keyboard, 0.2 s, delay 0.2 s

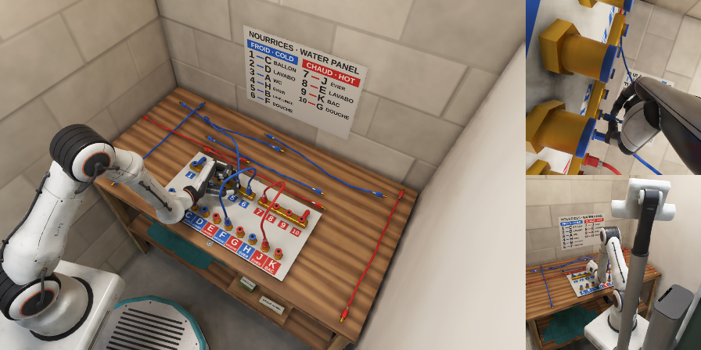R -91 1042 742, 93 34 16, -14 -10 99, 0, tips 23 51 155, 28 80 158, 9 63 89, -14 61 80, -31 59 72. Base. Camera 1124, 0 80 59, 100 0 0

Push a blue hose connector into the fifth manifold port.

> d1 f3 w1 thumb 0 -2 1 index 1 -1 -1
